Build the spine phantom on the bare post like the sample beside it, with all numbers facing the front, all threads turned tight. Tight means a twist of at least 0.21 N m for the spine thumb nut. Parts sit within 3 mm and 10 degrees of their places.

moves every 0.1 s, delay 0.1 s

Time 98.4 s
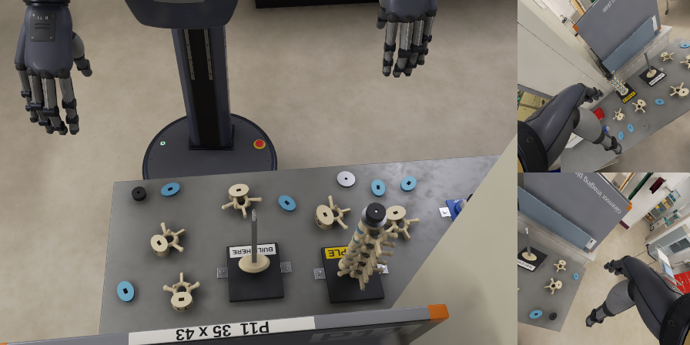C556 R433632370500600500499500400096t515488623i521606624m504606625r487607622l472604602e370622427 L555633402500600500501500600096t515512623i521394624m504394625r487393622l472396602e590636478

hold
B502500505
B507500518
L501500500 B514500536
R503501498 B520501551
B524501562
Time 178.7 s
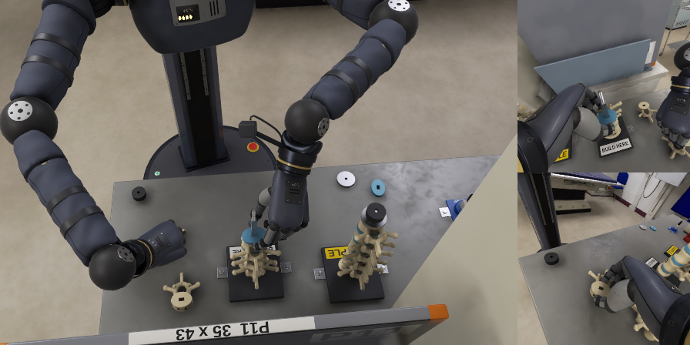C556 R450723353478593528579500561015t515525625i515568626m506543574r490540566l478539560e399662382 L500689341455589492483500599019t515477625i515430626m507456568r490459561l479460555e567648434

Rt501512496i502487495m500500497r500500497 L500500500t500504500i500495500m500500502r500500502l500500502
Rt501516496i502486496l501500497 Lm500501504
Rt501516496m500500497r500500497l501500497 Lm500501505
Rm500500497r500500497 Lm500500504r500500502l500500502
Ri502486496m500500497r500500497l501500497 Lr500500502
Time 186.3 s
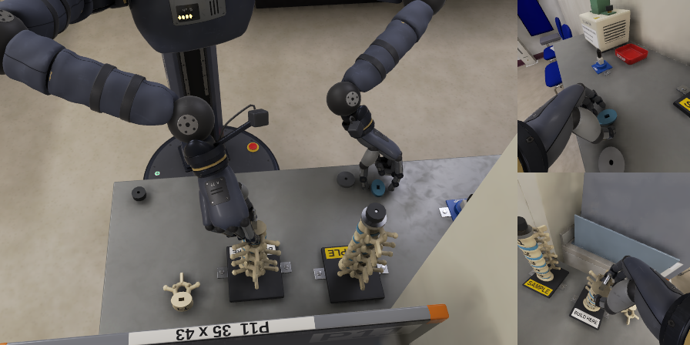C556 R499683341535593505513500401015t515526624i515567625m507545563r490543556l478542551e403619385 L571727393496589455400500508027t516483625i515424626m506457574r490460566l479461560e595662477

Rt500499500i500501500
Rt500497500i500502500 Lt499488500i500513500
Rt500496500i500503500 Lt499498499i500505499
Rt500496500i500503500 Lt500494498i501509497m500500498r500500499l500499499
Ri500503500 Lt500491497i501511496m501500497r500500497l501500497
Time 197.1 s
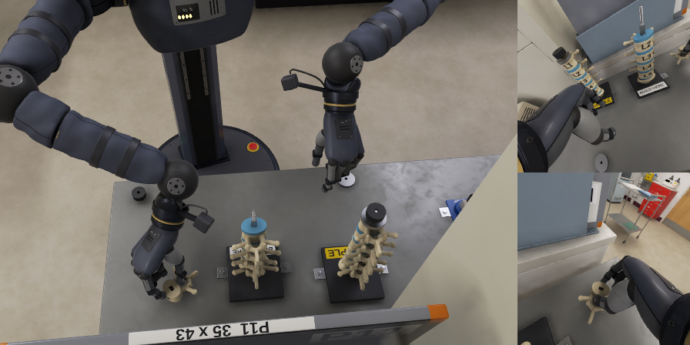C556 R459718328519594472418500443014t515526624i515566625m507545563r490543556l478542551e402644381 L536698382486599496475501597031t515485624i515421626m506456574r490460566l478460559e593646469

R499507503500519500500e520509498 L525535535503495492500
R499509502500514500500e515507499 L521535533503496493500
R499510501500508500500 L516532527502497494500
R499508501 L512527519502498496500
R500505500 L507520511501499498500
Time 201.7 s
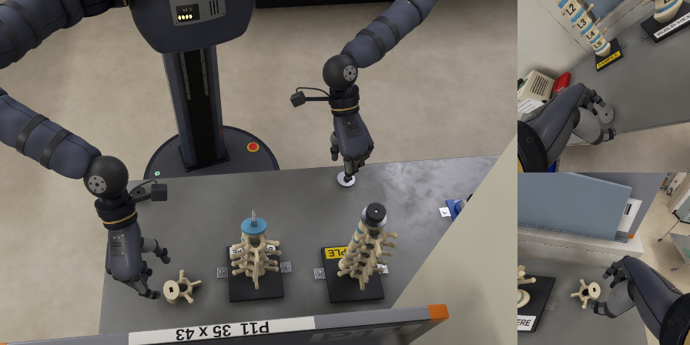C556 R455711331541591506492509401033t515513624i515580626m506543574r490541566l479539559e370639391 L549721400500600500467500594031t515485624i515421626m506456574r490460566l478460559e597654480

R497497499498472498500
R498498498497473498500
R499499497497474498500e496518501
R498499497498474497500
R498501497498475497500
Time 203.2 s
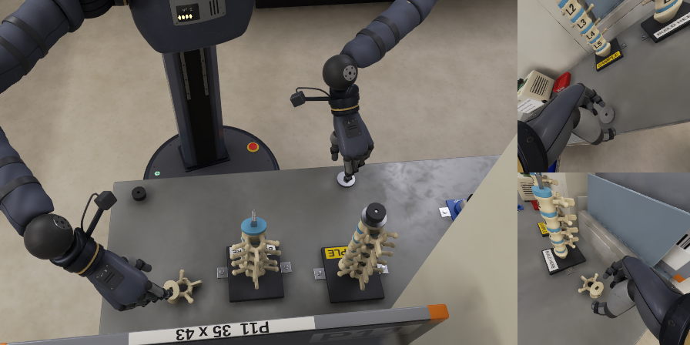C556 R454713329533589531569500427033t515513624i515580626m506543574r490541566l479539559e371654390 L549721401500600500467500594031t515485624i515421626m506456574r490460566l478460559e597654480

R511518498500496500500
R507521499
R503519500500499500500
R501514501
R500508501
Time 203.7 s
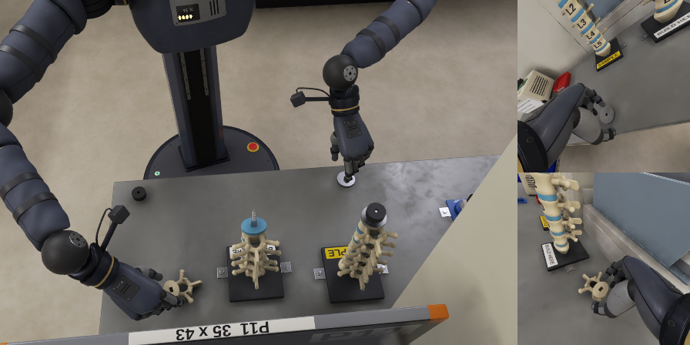C556 R458722328532589533572500431033t515513624i515580626m506543574r490541566l479539559e378660388 L549721400500600500467500594031t515485624i515421626m506456574r490460566l478460559e597654480

R500504500
hold
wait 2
Rt500508500i500491500
Rt500512500i500488500
Rt500512500i500487500
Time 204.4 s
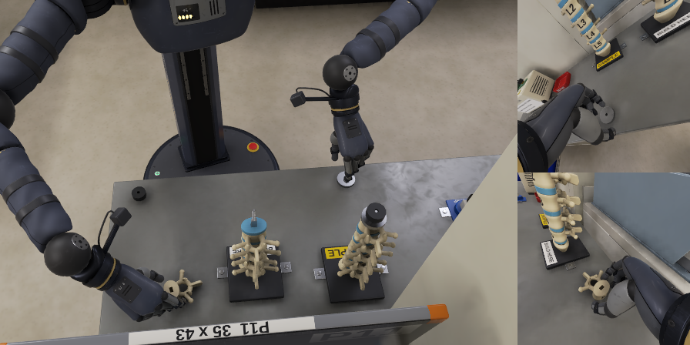C556 R458724328532589533572500431031t515514624i515579626m506543574r490541566l479539559e378661388 L549721400500600500467500594031t515485624i515421626m506456574r490460566l478460559e597654480

Rt501510500i501487500
Rt501500500i501496499
Rt501507498i502491497m500500498r500500498l500500499
Rt501514496i502486495m500500497r500500497l500500497
Rt501516496l501500497
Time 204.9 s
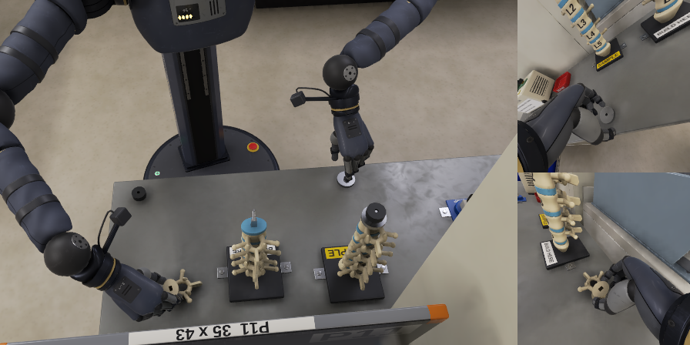C556 R458723328532589533572500431020t515521625i516569626m506543574r490541565l479539559e378661388 L549721400500600500467500594031t515485624i515421626m506456574r490460566l478460559e597654480

Rt501517496i502485496m500500497r500500497
Ri502485496m500500497r500500497l501501497
Rm500500497
Rm500500497r500500497
Rm500500497r500501497l500500498
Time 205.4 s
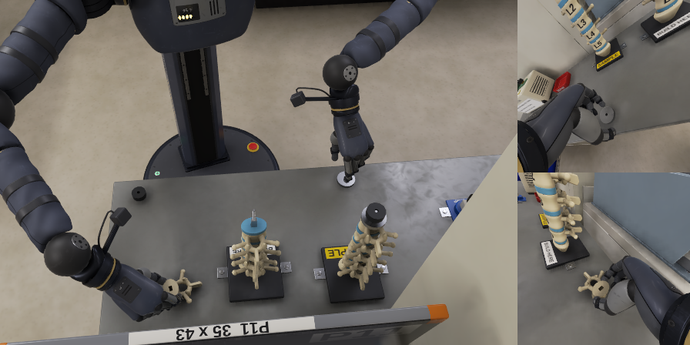C556 R458724328531589533572500431018t515522624i516569625m506543569r490540560l479540554e378661388 L549721400500600500467500594031t515485624i515421626m506456574r490460566l478460559e597654480

R500495501
R500488501500502500500m500500497r500501498l500501498
R502477504500508500500e488478502
R505467511500515500500e480466506
R507462514500519500500m500501498r500501499l500501499e481457507 Le500499500
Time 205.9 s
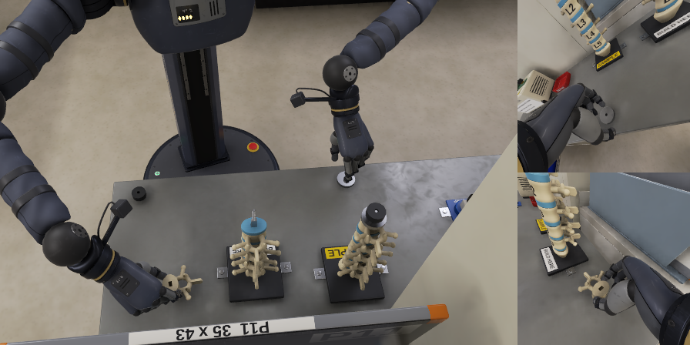C556 R459717329534589530566500425018t515522624i516569625m506543565r490542557l479541552e375657389 L549721400500600500467500594031t515485624i515421626m506456574r490460566l478460559e597654480

R508464514500520500500
R508468512500521500500
R508469510501521500500
R509468509501521500500e497479505
R510466508501522500500e498491503
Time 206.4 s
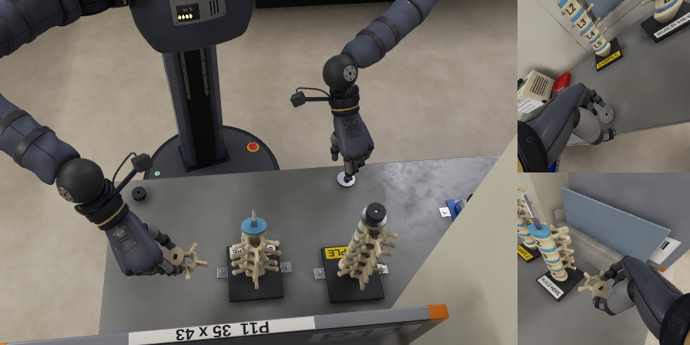C556 R464697336543589514531500405019t515522624i516569625m506544563r490542557l478542551e369633393 L549721400500600500467500594031t515485624i515421626m506456574r490460566l478460559e597654480

R511462507500525500500e505487500
R514456506500528500500e514478497
R519455506500529500500e526474493
R522457505500529500500e535471492
R525460505500530500500e545471491
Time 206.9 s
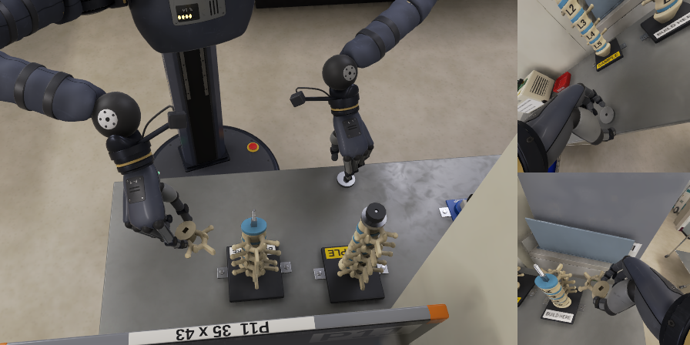C556 R471677338545589494487500401019t515522624i516569625m506544563r490542557l478542551e374626392 L549721400500600500467500594031t515485624i515421626m506456574r490460566l478460559e597654480

R528463506500530500500e553470493
R531468507500529500500e561472495
R534473508501529500500e566477499
R536481508501528500500e568484502
R536488508500525500500
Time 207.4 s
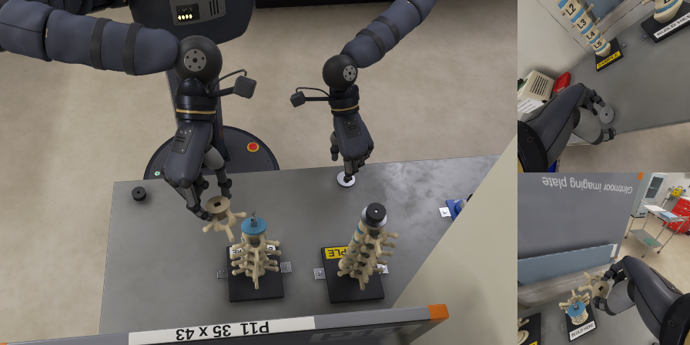C556 R488659341534589470434500425019t515522624i516569625m506544563r490542557l478542551e410610389 L549721401500600500467500594031t515485624i515421626m506456574r490460566l478460559e597654480

R530495507500519500500
R522501504500514500500
R513504500500508500500
R507504498500504500500
R503503498
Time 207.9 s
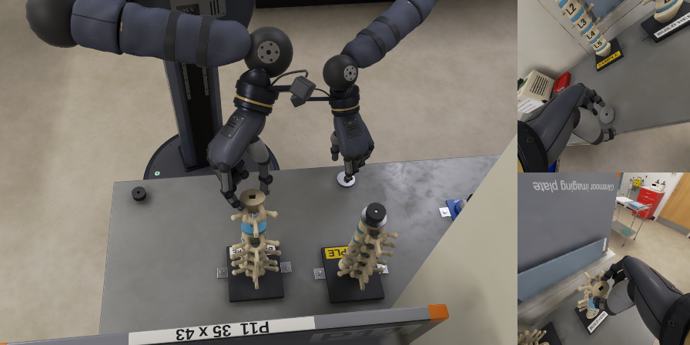C556 R499659342526589463418500442019t515522624i516569625m506544563r490542557l478542551e429611391 L549721400500600500467500594031t515485624i515421626m506456574r490460566l478460559e597654480

hold
hold
hold
R499501500499501500500
R499502500
R500503500500502500500
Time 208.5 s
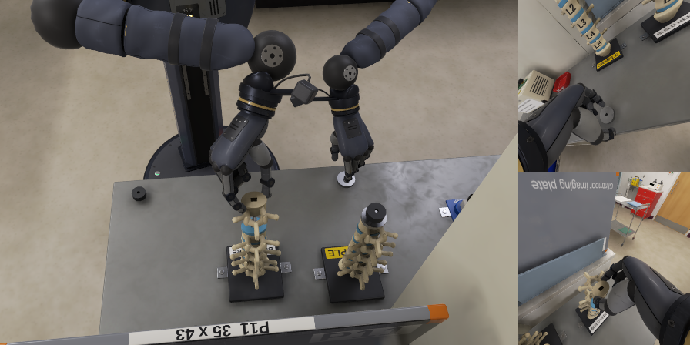C556 R499660342526589462418500443019t515522624i516569625m506544563r490542557l478542551e430611391 L549721400500600500467500594031t515485624i515421626m506456574r490460566l478460559e597654480

R500504500
R500505500
R500505500
R500505500
R500505501
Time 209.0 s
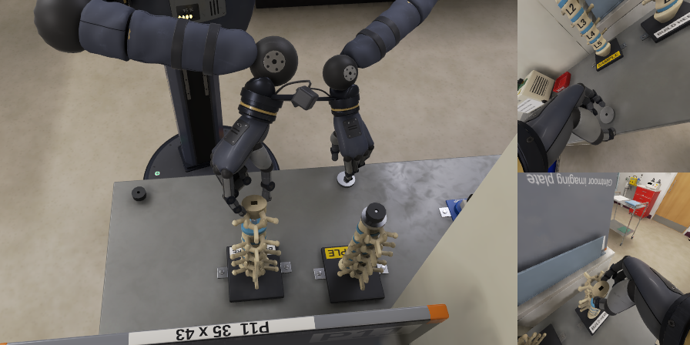C556 R499663342525589462417500444019t515522624i516569625m506544563r490542557l478542551e431613390 L549721400500600500467500594031t515485624i515421626m506456574r490460566l478460559e597654480

R500505501
R500506500
R499506500
R499505500
R500505500
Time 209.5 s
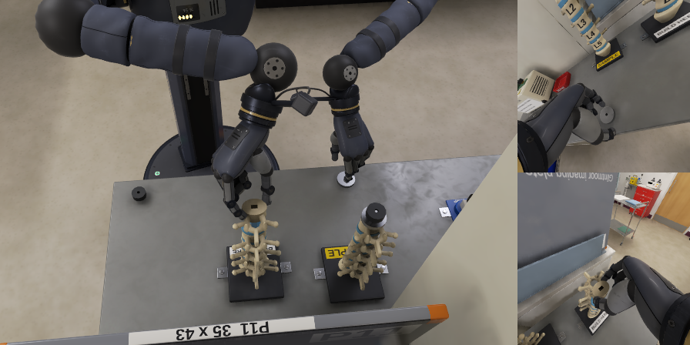C556 R499665342525589462417500444019t515522624i516569625m506544563r490542557l478542551e431614390 L549721400500600500467500594031t515485624i515421626m506456574r490460566l478460559e597654480

R500505500
R500505500
R500505500e500500500
R500505500e501499501
R500505501
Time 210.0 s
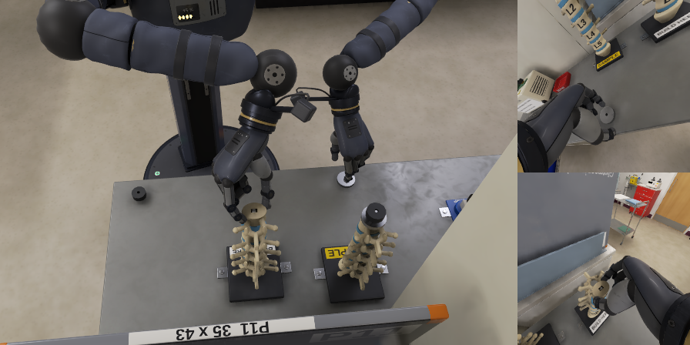C556 R499668342525589462417500444019t515522624i516569625m506544563r490542557l478542551e431615389 L549721400500600500467500594031t515485624i515421626m506456574r490460566l478460559e597654480

R500505501
R500505500
R499504500
hold
hold
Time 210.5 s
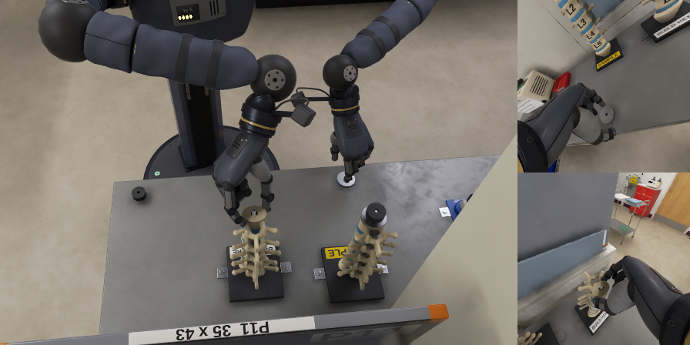C556 R499671342525589462417500444019t515522624i516569625m506544563r490542557l478542551e431616389 L549721400500600500467500594031t515485624i515421626m506456574r490460566l478460559e597654480

R500500500
hold
Lt500501500i500499500
Lt500506501i500493501
Lt500515501i500483500
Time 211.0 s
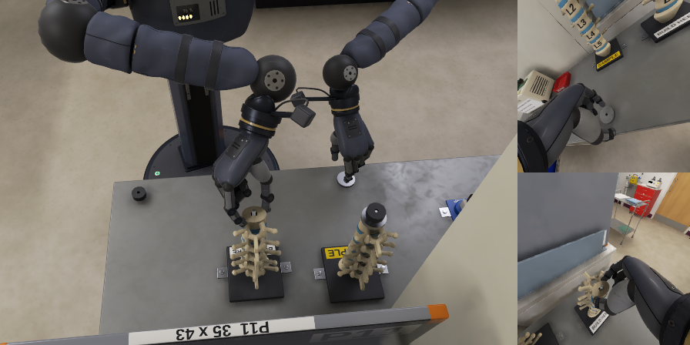C556 R499671342525589462417500444019t515522624i516569625m506544563r490542557l478542551e431616389 L549721400500600500467500594032t515486625i515421626m506456574r490460566l478460559e597654480

Lt500522499i500478498
Lt500521498i500481497
hold
hold
hold
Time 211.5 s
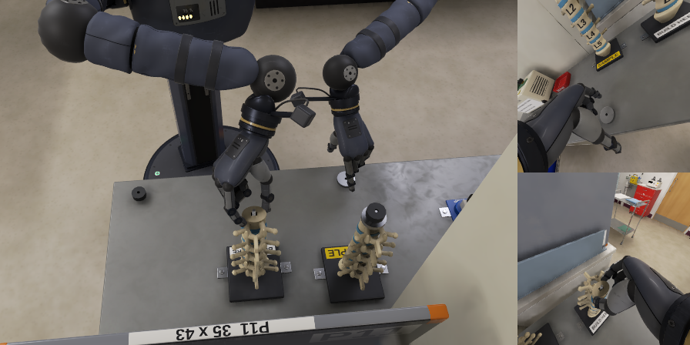C556 R499671342525589462417500444019t515522624i516569625m506544563r490542557l478542551e431616389 L549721400500600500467500594072t515512623i515395624m506456574r490460566l478460559e597654480

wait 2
R500503500500499500500 L501501499t500488502i500513502
R500507500500497500500 L503502498t500484501i500517499
R499509500500497500500 L505504496t500485499i500515497
R499507500500497500500 L507507495t500490494i500512488
L506510495t501490487i501509487
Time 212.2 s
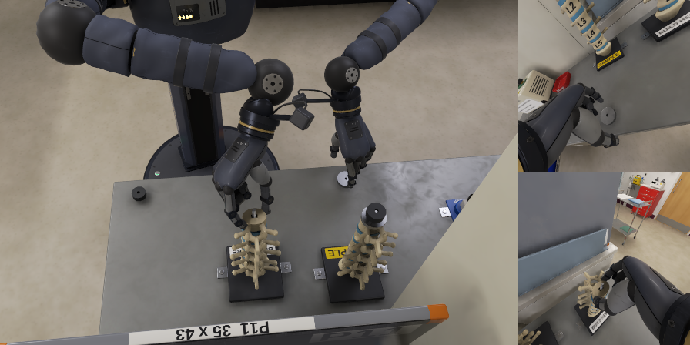C556 R499674342526589463419500442019t515522624i516569625m506544563r490542557l478542551e430617388 L551722399500600500467500594047t515496624i515413622m506456574r490460566l478460559e597655480

R500501501 L505513496t500491485i500504492
L503514498t500496491i501502494
R500500500 L502514499t499499499i500501498
L501513500t500497501i501505497m500500498r500500499l501500499
L500511500t500498499i500501500m500501500r499500500l501500500
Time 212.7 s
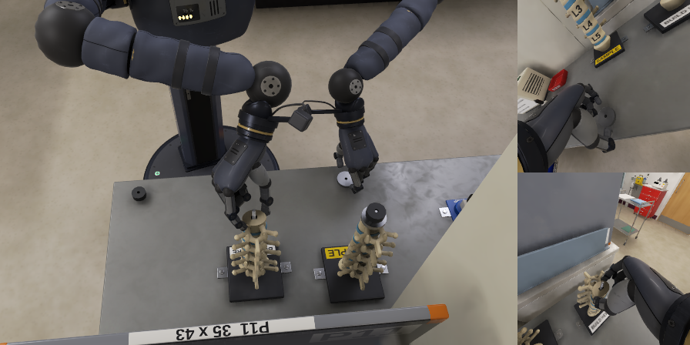C556 R499674342527589463420500441019t515523624i516569625m506544563r490542557l478542551e430617388 L553729398500600500467500594033t515487611i516421610m506456574r490460566l478460559e596658480

L500507500t500495498i500504500m500500498r500500498l501500499e499500497
L500506500t501492498i501506499m500500497r500500497l500500497
Lt501500499i500498499m500500501r500500501l500501501
Lr500500502l500500502
Lt502504500i499493500r500500502l500500502
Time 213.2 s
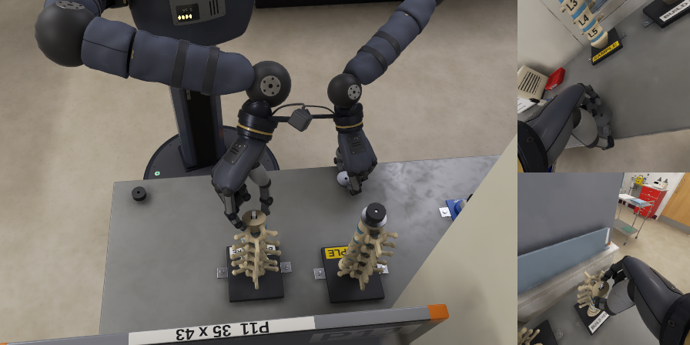C556 R499674342527589463420500441019t516523624i516569625m506544563r490542557l478542551e430617388 L553731397500600500467500594026t515482608i516425608m506457573r490460565l479461558e596658479

Lt501504500i499495500l500500501
Rt501512498i501489498m500501500 Lt501500499i500504500
Rt500504499i500496499m500501500 Lt502490499i501512500
Rt500499500i500501500m500499500 L500503502
Rt500498500i500502500m500499500 Lt502489500i502512500
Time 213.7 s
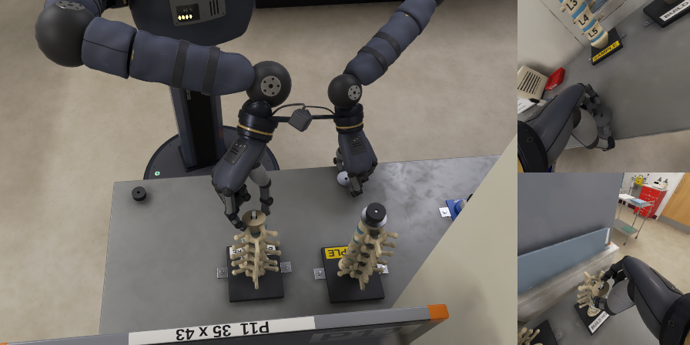C556 R499674342527589463420500441020t516522624i515570625m506545563r490542557l478542551e430617388 L553732397500600499467501594022t516479607i517428608m506457575r490460566l479461560e596658479

Rt500497500i500503500 L500502502t499502499i500501499m500500499
Rt500496500i500504500 Lt499500498i500503498m500500497r500499498l500499498
Rt500494500i500506500m500499505r500499502l500499501 Lt499499498i500504497r500500497l501500497
Rt500496500i500505500m500500506r500498506l501498505 Lt500497499m500500497r500500497l501499497
Rm500501507r500500505l500499504 Lt501496499i501505499m500500497r500500497l501499497
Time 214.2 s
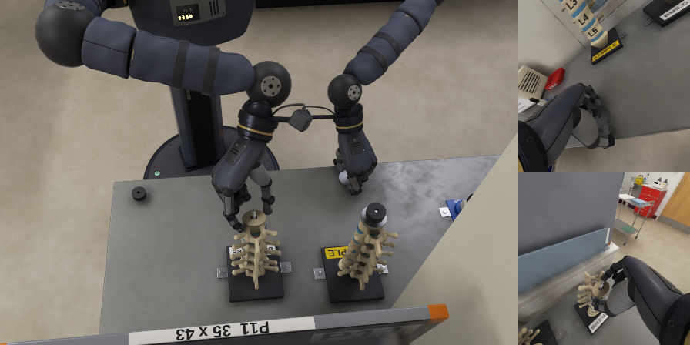C556 R499674342527589463420500441028t515516624i515576625m506543565r490542558l478541552e430617388 L553732398500600499467500594022t516479606i517429607m506457572r490460564l479461558e596658479

Rm500500506r500499503l500499503 Lm500500497r500500497
Ri500501500m500500505r500500502l500500502 Lm500500497r500500497l500500498
Lt500496499m500500497r500500497l500500498
Rm500500502r500500502l500500502
Rr500500502l500500502 Lm500500497r500499497l500499498
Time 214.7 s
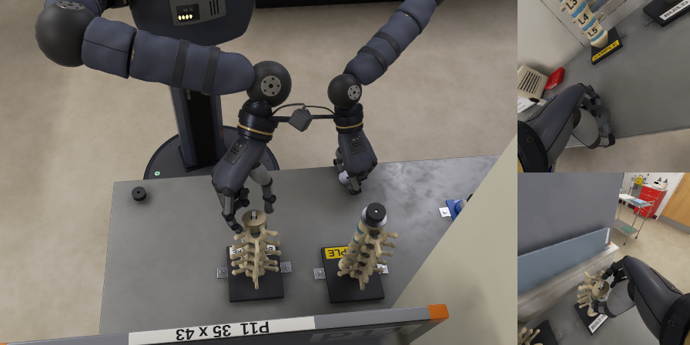C556 R499674342527589463420500441031t515515624i515578625m506544573r490541563l478540557e430617388 L553732398500600500467500594021t517479606i517428607m506456567r490460560l479460554e596658479

hold
R500499500r499500502 L500500500m500500497l500499498
R499494501l501500501 L500493500m500499498r499499499
R497489503500499500500 L498484498
R490489511501495501500 L494470492500501500500
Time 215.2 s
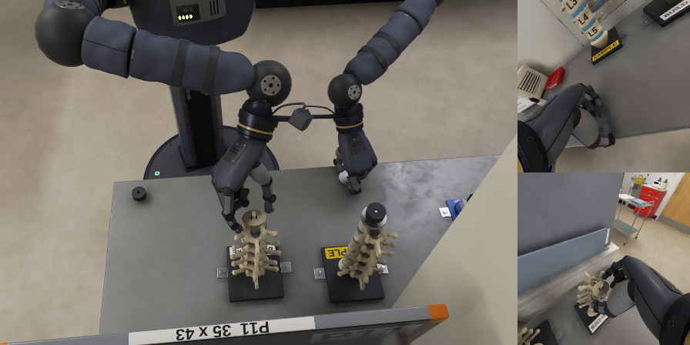C556 R499673342527589463420500441031t515515624i515578625m506543574r490541566l479540559e429616388 L553730398500600500467500594022t517479606i517428607m506456563r490459557l478458551e596657479

R481492518502490501500l500499501 L487461485500502500500m500499499r500499499
R472498522503482502500e455488499 L481456478500503500500e494481477
R466504523504476504500e445491500 L476454472500503500500
R465510523504472505500e442498501 L473455469500503500500
R467514522504471506500e443504503 L472456468500504500500
